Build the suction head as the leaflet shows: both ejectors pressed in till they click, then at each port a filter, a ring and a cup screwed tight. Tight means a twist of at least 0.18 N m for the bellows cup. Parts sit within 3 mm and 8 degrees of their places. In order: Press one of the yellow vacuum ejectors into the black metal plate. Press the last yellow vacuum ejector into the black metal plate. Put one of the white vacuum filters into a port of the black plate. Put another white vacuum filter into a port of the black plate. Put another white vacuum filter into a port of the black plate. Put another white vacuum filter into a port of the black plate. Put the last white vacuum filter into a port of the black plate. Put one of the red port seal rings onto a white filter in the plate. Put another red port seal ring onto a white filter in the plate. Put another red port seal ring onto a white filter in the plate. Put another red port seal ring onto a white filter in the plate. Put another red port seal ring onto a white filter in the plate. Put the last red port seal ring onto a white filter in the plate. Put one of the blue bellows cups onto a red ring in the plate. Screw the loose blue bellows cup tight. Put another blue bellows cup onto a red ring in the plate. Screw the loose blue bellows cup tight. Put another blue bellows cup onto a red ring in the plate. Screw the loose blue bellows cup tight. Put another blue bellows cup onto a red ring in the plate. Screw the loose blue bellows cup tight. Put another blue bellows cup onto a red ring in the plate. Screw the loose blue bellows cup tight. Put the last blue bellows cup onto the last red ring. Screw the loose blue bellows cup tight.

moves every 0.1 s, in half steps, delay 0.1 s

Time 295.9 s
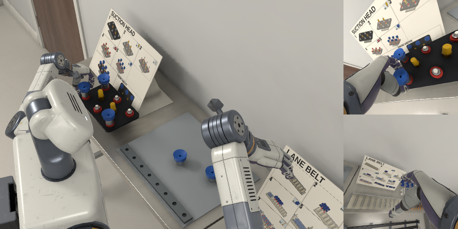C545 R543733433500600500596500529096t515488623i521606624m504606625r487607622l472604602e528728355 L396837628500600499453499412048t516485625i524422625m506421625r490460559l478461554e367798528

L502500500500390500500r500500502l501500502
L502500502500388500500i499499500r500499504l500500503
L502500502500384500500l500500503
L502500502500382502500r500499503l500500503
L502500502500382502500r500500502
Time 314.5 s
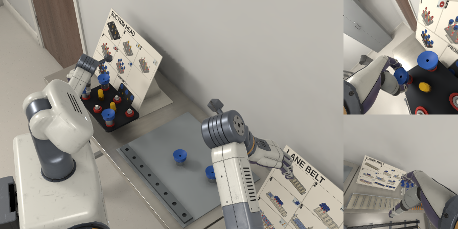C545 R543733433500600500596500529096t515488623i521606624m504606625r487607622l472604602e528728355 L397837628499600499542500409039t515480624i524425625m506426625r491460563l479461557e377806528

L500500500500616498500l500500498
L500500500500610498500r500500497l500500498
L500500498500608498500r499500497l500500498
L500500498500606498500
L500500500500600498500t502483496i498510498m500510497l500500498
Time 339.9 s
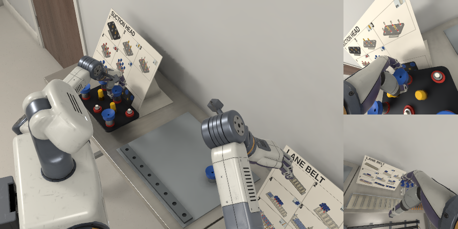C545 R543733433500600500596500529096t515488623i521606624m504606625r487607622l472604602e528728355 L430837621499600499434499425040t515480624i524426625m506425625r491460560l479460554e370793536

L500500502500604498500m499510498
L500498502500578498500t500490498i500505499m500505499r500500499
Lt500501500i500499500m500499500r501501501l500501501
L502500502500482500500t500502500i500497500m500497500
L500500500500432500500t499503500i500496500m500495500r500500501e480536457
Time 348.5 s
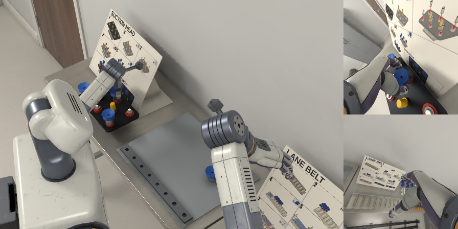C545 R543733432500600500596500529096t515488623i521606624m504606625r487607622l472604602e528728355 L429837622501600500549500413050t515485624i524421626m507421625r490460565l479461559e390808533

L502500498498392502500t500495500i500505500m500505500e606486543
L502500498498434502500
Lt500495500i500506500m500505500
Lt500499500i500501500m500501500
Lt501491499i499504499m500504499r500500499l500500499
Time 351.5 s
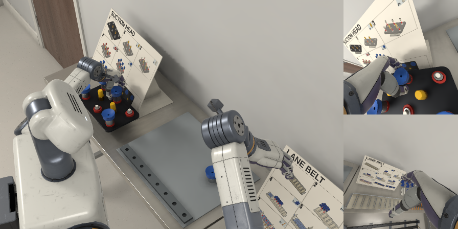C545 R543733433500600500596500529096t515488623i521606624m504606625r487607622l472604602e528728355 L429837621500600500459500409051t514486624i524420625m506421625r490458557l478459552e373800532

L500500500500384502500r500501506
L502498500500382502500t501499500l500500503
L502500502500382502500r500499503l500500502
L502500502500384502500r500500502l500500502
L500500500498384502500r500500502e612490544
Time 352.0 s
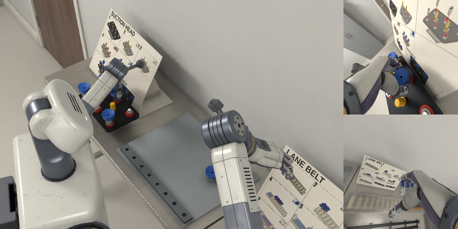C545 R543733432500600500596500529096t515488623i521606624m504606625r487607622l472604602e528728355 L429837621501600500556500417050t515486624i524421625m506421625r490459564l479460558e393810533

L500498500498408502500t500495500i500505500m500505500
L500498500498454504500
L500500500498512502500t500495500i500505500m500505500
L498500500500568500500t500501500i500502500
L496500498500602500500t500493499i499504499m500504499r500500499
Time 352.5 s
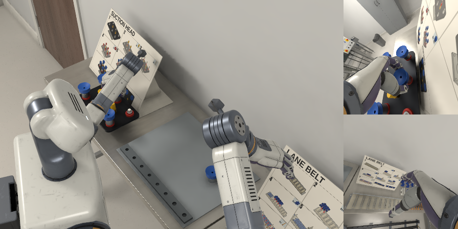C545 R543734433500600500596500529096t515488623i521606624m504606625r487607622l472604602e528728355 L430837622500600500579500438043t516483625i524426626m506425626r490460566l479460559e405809538

L498500496500616500500t500484497i499507499m500507498r500500497l500500498e384500464
L500500498500618500500t501476495i499510498m500509497
L500500500500618500500t500479495r500500497l501500497
L500500500500618498500t500478495i499513497m500510497r500500497
L500500500500620498500l501499498
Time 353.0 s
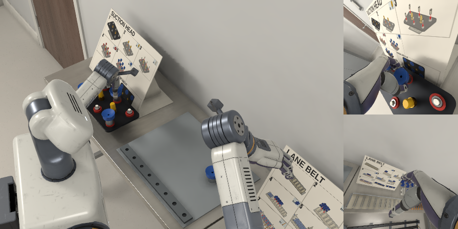C545 R543733433500600500596500529096t515488623i521606624m504606625r487607622l472604602e528728355 L429837621499600499488499401040t515480624i524425625m506426625r491460562l479460556e379805531

L500498500500614498500t501479495r500500497l500500498
L500498500500608498500i498513498l500500498
L500498500500604498500t502479495r499500497l500500498
L500498498500602498500
L500498498500596498500t502484497i499510498m500508498r500500498l500500499
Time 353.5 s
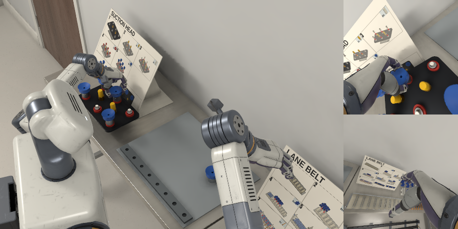C545 R543733433500600500596500529096t515488623i521606624m504606625r487607622l472604602e528728355 L429837622499600500412499452040t514480624i524426626m506426625r490460558l479460553e372792539

L500498500500564498500t501495499i500503499m500503499r501500500
L500498500500518498500t500501500i500499500m500499500r501500501l500500501
L500498498500462500500t500503500i500497500m500497500
L500498496500420500500t499503500i500496500m500495500e481546447
L498500498500398500500e491560438
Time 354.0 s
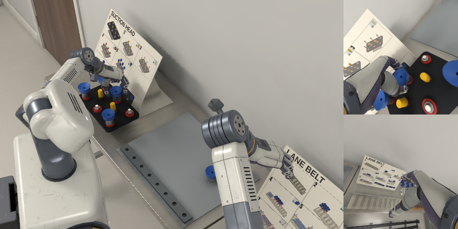C545 R543733433500600500596500529096t515488623i521606624m504606625r487607622l472604602e528728355 L429837621499600500412499452046t514483624i524423625m506422625r491460559l478460554e372793539

L500500500500396500500t501497500i500503500m500499500r499500505l500501504
L502498502502424500500t501494500i500505500r499500507l500501506
hold
L500502502500522500500t500499500i500501500
L498502500500570500500t501491498i499504499m500504499r500500499l501500499
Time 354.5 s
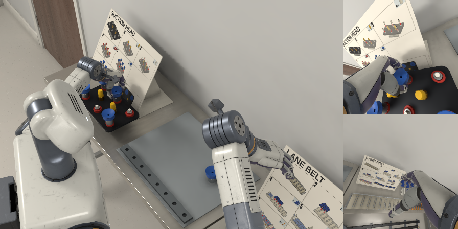C545 R543733433500600500596500529096t515488623i521606624m504606625r487607622l472604602e528728355 L429837621500600500446500416043t515481624i524424626m506421625r490460566l478461559e373800532

L498502502500598500500t501483496i499508498m500508498r500500497l501500497e502458544
L500500502500608500500t501479495i499511498m500510498
L500498502500590498500t500490498i499506499m500505499r500500499l500500499
L502498502500548498500t500501500i500500501m500499500r500500502l500500502
L502498502500496498500t500503500i500497500m500496500
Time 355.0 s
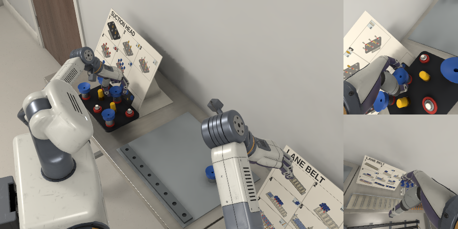C545 R543733433500600500596500529096t515488623i521606624m504606625r487607622l472604602e528728355 L429838621500600500403500478041t516480624i524424625m507424625r490460564l479461558e376790544

L500498500500442500500t499503500i500497500
L498500500500408500500i500497500m500498500
L500500498500400500500m500501500e479536449
L502500500502400500500t500502500
L504500500502396500500
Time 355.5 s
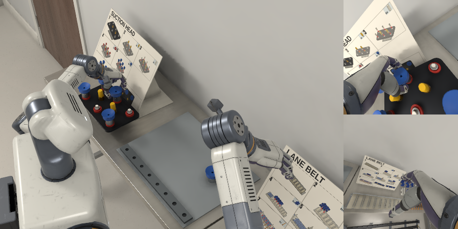C545 R542733432500600500596500529096t515488623i521606624m504606625r487607622l472604602e528728355 L429837621500600499434500425047t516483624i524421626m507421625r490460565l479461559e371796535

L502500500500392500500m500500501r500500501
L502500500500388500500t500502501
L500500502500386500500
L502500502500384502500
L500500500498388502500t500495500i500505500m500505500
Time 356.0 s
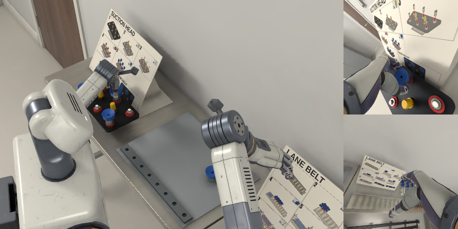C545 R543733432500600500596500529096t515488623i521606624m504606625r487607622l472604602e528728355 L429837622501600500535500406050t515486625i524421626m507421626r490460566l479461559e389808533

L502500500498426502500m500506500
L500500500498470502500t500494500i500506500
Lt500499500i500501500m500501500
L498500498t501492498i499504499m500504498r500500499
Lt501483496i499507498m499507497r500500497l500500497
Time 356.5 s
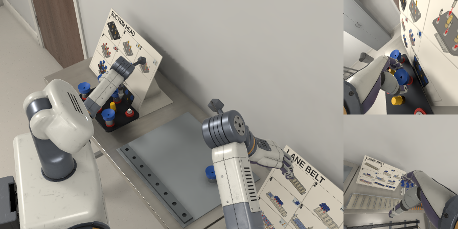C545 R543733433500600500596500529096t515488623i521606624m504606625r487607622l472604602e528728355 L429837622500600500563500422042t516483625i524425626m507426626r490460566l479461559e398809536

Lt501477495i498511498m499510497l501500497
Lr500500497
L500500500500520500500t502478495i499511498m500510497r500500497l501499498
L498500500500564500500t502481496i499510498m500509498l500500498
L498502500500600500500t501485497i499508498m501507498r500500497l500500498
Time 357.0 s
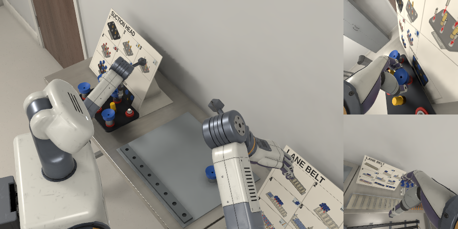C545 R543733433500600500596500529096t515488623i521606624m504606625r487607622l472604602e528728355 L429837621500600500548500412039t515481624i524426625m506427625r490460561l479460555e393809534

L498502498500616500500t501484497i499508499r500500497l500500498e397472477
L498500500500608498500t500482496i499510498m500508498l500499498
L500500500500588498500t500480495i499511498m500510497r500499497l500499498
L500500500502574498500t498479495i498513498l500499498
L502500498502566498500t496479495
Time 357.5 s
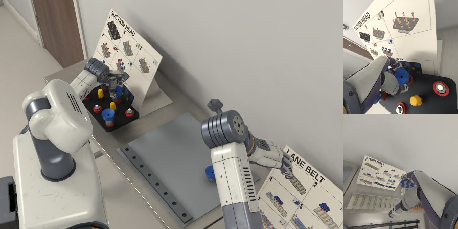C545 R543733433500600500596500529096t515488623i521606624m504606625r487607622l472604602e528728355 L429837622500600500465500406039t520480624i524425625m505427625r490459558l479459552e374801532

L502500498500564498500r500499499l500499499
L502500498500566500500t493480495
L500500500500492500500t491480495i500513497r499499499e502504498
Lt489480495r499499499
hold
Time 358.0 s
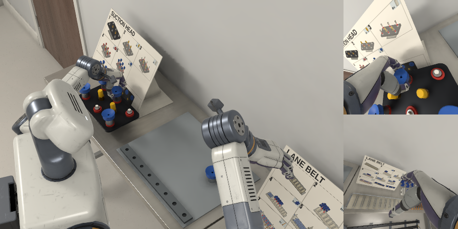C545 R543734432500600500596500529096t515488623i521606624m504606625r487607622l472604602e528728355 L430837621500600500449500414039t518480624i524427625m506426625r490458556l478458551e372799533

hold
L494500502i499510498m500512497r500499500
L498500500
hold
hold
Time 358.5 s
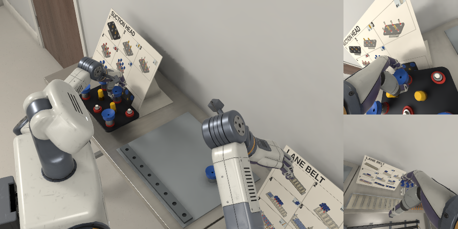C545 R543733433500600500596500529096t515488623i521606624m504606625r487607622l472604602e528728355 L430837621500600500449500414039t517480624i524427625m506426625r490457556l478458551e372799533

L496502502
L498500500
Lt493480495m500511497
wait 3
Lt496490498i499505499m500506499
L494500502t501500500i500501500m500501500
L492498502t500502500i500498500m500498500
Lt499504500i500496500m500496500
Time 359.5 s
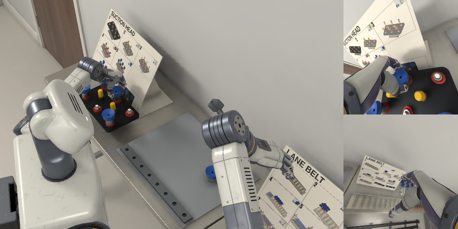C545 R543733433500600500596500529096t515488623i521606624m504606625r487607622l472604602e528728355 L430837621500600500449500414042t518482624i524425626m506424625r490457556l478458551e372799533

Lt498509500i500491500m500491500r500501502l500501501
Lt498509500i499491500m500492500r500501504l500501504
Lt499506500i500494500m500495500l500501503
Lt499501500m500499500r500501506l501501505
Li500501500r500501505l501501504
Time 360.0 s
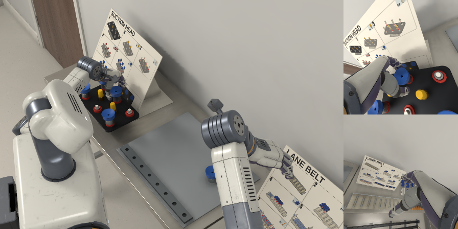C545 R543733433500600500596500529096t515488623i521606624m504606625r487607622l472604602e528728355 L429837621500600500449500414060t516490624i524416625m506416625r490459561l478460555e371798533

Lr500501505l500500503
L500486500r500500502l500500502
L500460500r500500502
L514438491500502500500t500501500i500499500m500499500
L539432472500506500500
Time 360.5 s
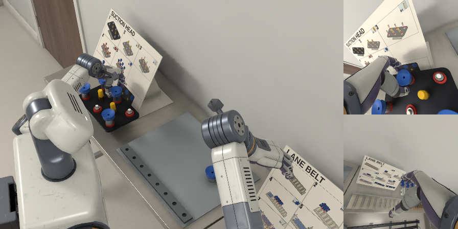C545 R543733433500600500596500529096t515488623i521606624m504606625r487607622l472604602e528728355 L430830621500600500448500414058t515490624i524417626m506416625r490460566l478460559e371797534

L564444453500508500500l501501501
L581470438500508500500
L591492433500508500500
L594504429498510500500
L595508431498510500500
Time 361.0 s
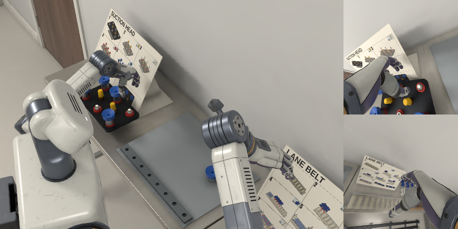C545 R543733433500600500596500529096t515488623i521606624m504606625r487607622l472604602e528728355 L450823606500600501442501418060t515490624i524416626m506415625r490460566l479461560e374798536

L593512431500510500500e527504515
L593512431500510500500
L592512429500510500500
L591512431498508500500
L591512431498508498500
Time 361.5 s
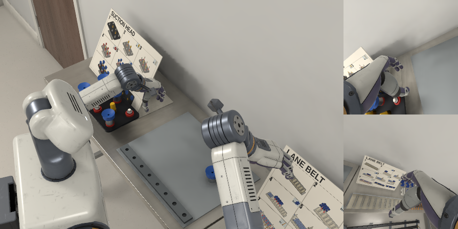C545 R543733433500600500596500529096t515488623i521606624m504606625r487607622l472604602e528728355 L474826588499600500436500423060t515490624i524416626m506415625r490460566l479461560e383799540

L593512431500510498500
L593512431500510500500
L593512431500510500500
L592512429498510500500
L592514429498510498500
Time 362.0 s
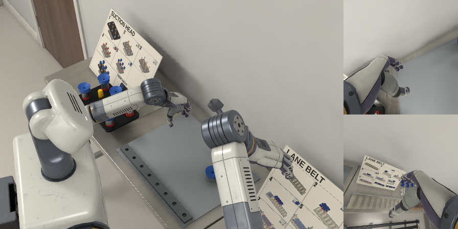C545 R543733433500600500596500529096t515488623i521606624m504606625r487607622l472604602e528728355 L497829570499600500430500429060t515490624i524416626m506415625r490460566l479461560e401804543

L592512429500508498500
L594514429500508500500
L593514431500510500500
L593516431500510500500
L589518431500508498500
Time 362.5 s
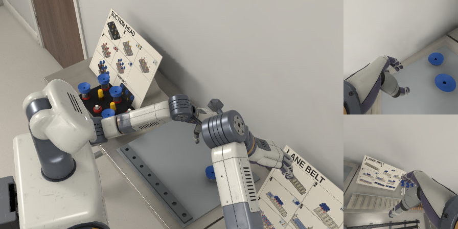C545 R543733433500600500596500529096t515488623i521606624m504606625r487607622l472604602e528728355 L519832554499600500424500434060t515490624i524416626m506415625r490460566l479461560e419809539

L589524431500508498500
L587532433500510500500
L573540444500508500500
L550546461500506498500
L525538481500504498500
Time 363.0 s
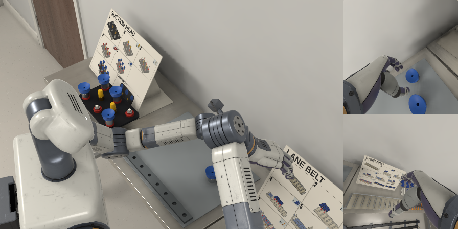C545 R543733432500600500596500529096t515488623i521606624m504606625r487607622l472604602e528728355 L540840538499600500420499440060t515490624i524416626m506415625r490460566l479461560e439812529

L510520493
hold
hold
hold
hold
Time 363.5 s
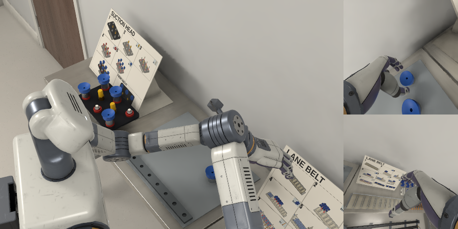C545 R543733433500600500596500529096t515488623i521606624m504606625r487607622l472604602e528728355 L542844536500600500419500441060t515490624i524416626m506415625r490460566l479461560e441813526

hold
hold
L500500502
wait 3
L502514500
L504526498
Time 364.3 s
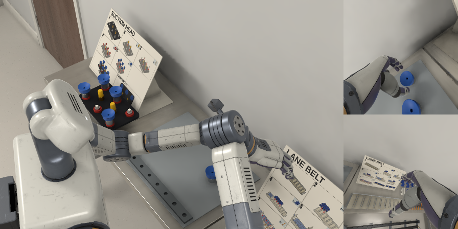C545 R543733433500600500596500529096t515488623i521606624m504606625r487607622l472604602e528728355 L542845537500600500419500441060t515490624i524416626m506415625r490460566l479461560e441813526

L502536498
L502534498t500494500i500506500m500506500
L500532500t500488500i500512500m500512500
L500528500i500512500m500512500
L498518500t500497500i500501500m500502500r500500499
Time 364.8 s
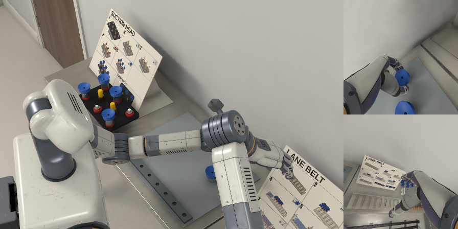C545 R543733433500600500596500529096t515488623i521606624m504606625r487607622l472604602e528728355 L543853537500600500419500441042t515482625i524425626m506425626r490460566l479461560e440815524

Lt501492499i499502499m500502499r500500498l500499498
Lt501485497i499505499m500504498r500500497l500500497
L502502500t501484497i499508499m500507498r500500497l501500497
Lt501483497i499510499m500509498r500500497l501500497
Lr500500497
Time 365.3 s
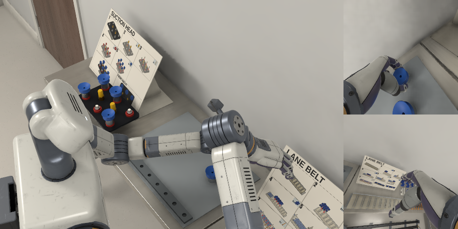C545 R543733433500600500596500529096t515488623i521606624m504606625r487607622l472604602e528728355 L543854536500600500419500441040t515480624i524425625m506425625r490460563l479461557e440815524

Li499510498r500500497l500500498
L498498500500498500500r500500497l500500498
L492476504500494500500
L481452511500490500500r500499497l500499498
L453438526500482500500
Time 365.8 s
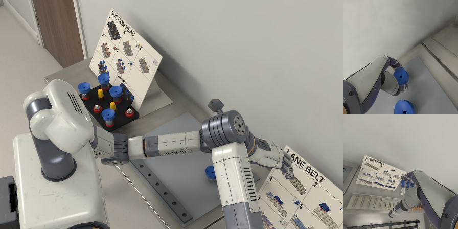C545 R543733433500600500596500529096t515488623i521606624m504606625r487607622l472604602e528728355 L542851537500600500421500439040t515481624i524426625m507426625r490460559l479461554e440815524

L424444540500476500500e450498531
L406454551500474500500r500499498l500499499
L401462555500472500500
L399468555498472502500
L399474555500472502500t502482496r499499499l500499499
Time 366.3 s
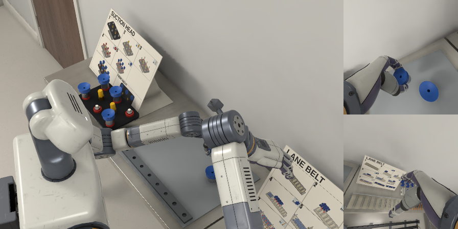C545 R543733433500600500596500529096t515488623i521606624m504606625r487607622l472604602e528728355 L518838550500600500438500422040t515481624i524426625m507426625r490458556l478459552e423814532

L401476555500472502500
L397476555500472500500
L399476555500472500500
L397476555500472502500
L401476555500474502500e430480508
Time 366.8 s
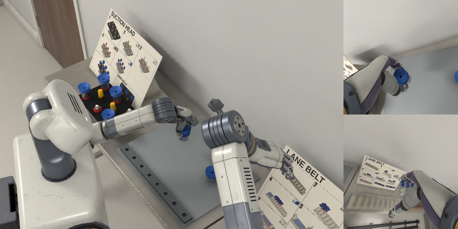C545 R543733433500600500596500529096t515488623i521606624m504606625r487607622l472604602e528728355 L495832562501600500457500410040t515481624i524426625m507426625r490458556l478458551e407812534

L399476555500474502500e430480504
L399478555500472502500e434484495
L399478555500472500500e439488489
L401476555500472500500e445488487
L399476555500472502500
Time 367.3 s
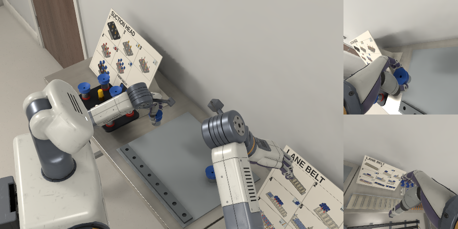C545 R543733433500600500596500529096t515488623i521606624m504606625r487607622l472604602e528728355 L469826576501600500480500402040t515481624i524426625m507426625r490458556l478458551e390808533

L399476555500472502500
L401478553500472502500
L399478555500472502500
L399476555500472502500
L399480555502472500500e469488488
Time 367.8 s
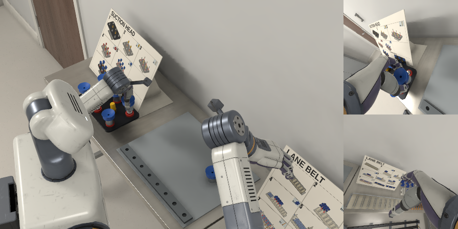C545 R543733433500600500596500529096t515488623i521606624m504606625r487607622l472604602e528728355 L443820591500600499504499400040t515481624i524426625m507426625r490458556l478458551e379806529

L399488555502472500500
L397500555500472502500
L401516553500472502500
L418544544500474502500
L438570535502476500500
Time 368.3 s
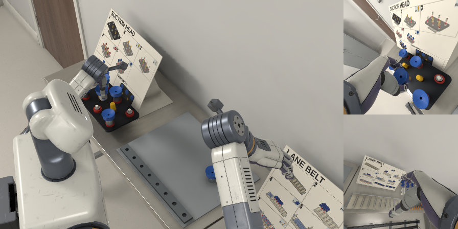C545 R543733433500600500596500529096t515488623i521606624m504606625r487607622l472604602e528728355 L416821605500600499531499405040t515481624i524426625m507426625r490458556l478458551e372805524

L465578520502484500500e497516474
L488564507502492502500
L500538500
L502514500500500500500
hold
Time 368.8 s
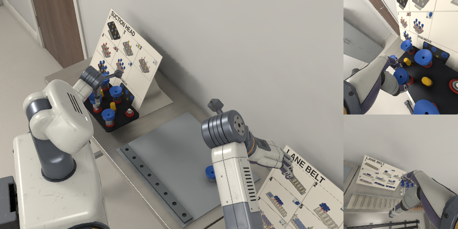C545 R543733433500600500596500529096t515488623i521606624m504606625r487607622l472604602e528728355 L411835608500600500538500407040t515481624i524426625m507426625r490458556l478458551e372808520

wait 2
L500502498
L500506498
L500508498
L502510500
L502510500
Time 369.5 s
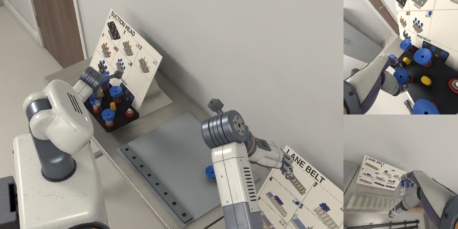C545 R543733433500600500596500529096t515488623i521606624m504606625r487607622l472604602e528728355 L411836608500600500538500407040t515481624i524426625m507426625r490458556l478458551e372809520

L500508500
L500504500
L500500500
hold
hold
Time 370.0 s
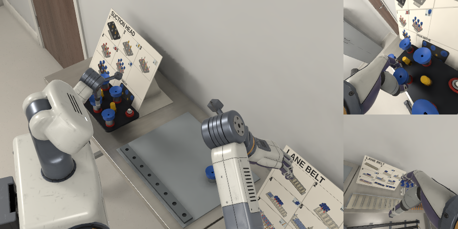C545 R543733432500600500596500529096t515488623i521606624m504606625r487607622l472604602e528728355 L411837608500600500538500407040t515480624i524425625m507426625r490458556l478458551e372809519

hold
hold
hold
L502500500500546500500t501481496m499509498r500499500
L502502500500592500500t501479495i499511498m499510497
L500500498502616500500
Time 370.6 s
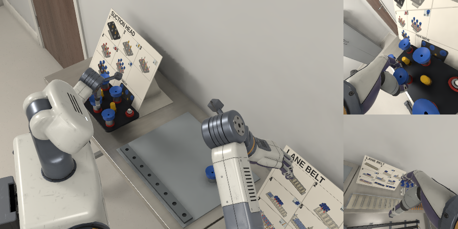C545 R543733433500600500596500529096t515488623i521606624m504606625r487607622l472604602e528728355 L411837608500600499518499402040t514480624i523425625m506426625r490457556l478458551e366805517

L500500500502614498500
L500500500502610498500
L500500500500602498500
L500500500500594498500
L502500500500588498500t502480495
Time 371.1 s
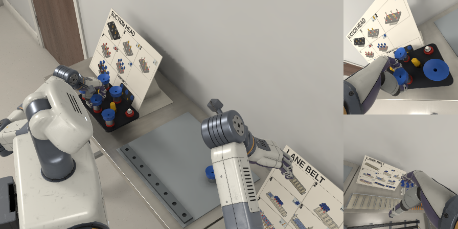C545 R543733433500600500596500529096t515488623i521606624m504606625r487607622l472604602e528728355 L411837608499600500430499429039t514480624i524425625m506426625r490457556l478458551e353788522

L502498500502566498500t501490498i500505499m500505499
Lt500501500i500499500m500499500
L502498498500480500500t500502500i500497500m500497500e503520484
L502498498500432500500t500503500i500495500m500495500e516562451
L500498498500404500500e525578439
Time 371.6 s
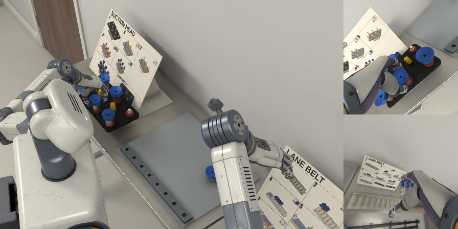C545 R543733433500600500596500529096t515488623i521606624m504606625r487607622l472604602e528728355 L411837608500600500415500448044t514483624i524424625m506424625r490457556l478458551e355791522

L500498500500394500500i500499500m500499500
L500500502500390500500t500502500r500500503l500501501e542562468
L502500502502386500500m501500500r500500504l501502505
L502500502502384502500t501501500i500499500r500502507l500502504
L502498502500382502500i500499500r500502504l501501506
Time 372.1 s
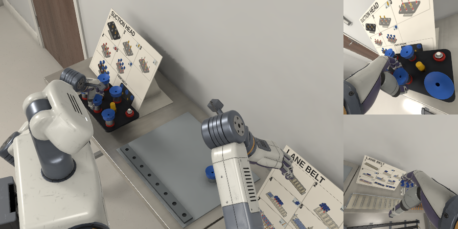C545 R543733433500600500596500529096t515488623i521606624m504606625r487607622l472604602e528728355 L411837608501600500493500400049t514485624i524422625m506421625r490457559l478460554e369809515

L500498502500382502500r500500503
L500500500500380502500r500500502l501501504
L500498500500396502500t500495500i500505500m500505500r500501504
L500498502500442504500e550502531
L498498502500498504500t500495500i500505500m500505500r500501502
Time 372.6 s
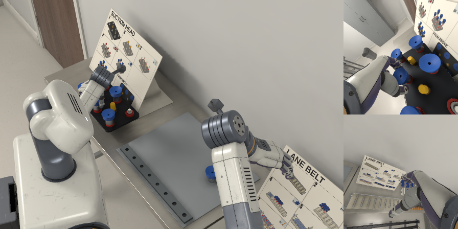C545 R543733433500600500596500529096t515488623i521606624m504606625r487607622l472604602e528728355 L411837608501600500573499432048t515485624i524421625m507422625r490459564l479461559e389816522

L498500498498558502500t500496500i500499500m500499500
L498500498500596500500t500495499i500502500m500503499r500500499e410482459
L498500498500614500500t500487498i499506499m500507498r500500497l500499498
L498500500500618500500t500480495i499511498m499512497l501500497
L498500500500618498500i499511498r500500497
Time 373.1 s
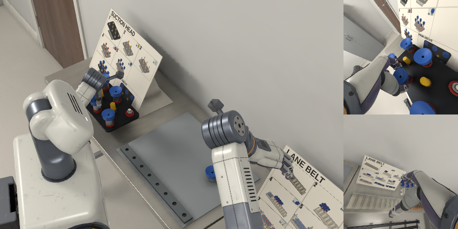C545 R543733432500600500596500529096t515488623i521606624m504606625r487607622l472604602e528728355 L411837608499600500523500403041t516480624i524425625m507424625r490460565l479461558e371810516

L498498500500616498500t500480495i499511498m500512497r500500497l501499497
L498498500502612498500i499511498r500500497l501500497
L498498500502608498500r500500497
L500498500500606498500r500500497l500500498e480446545
L500498502500602498500t500485497i499508499m500509498
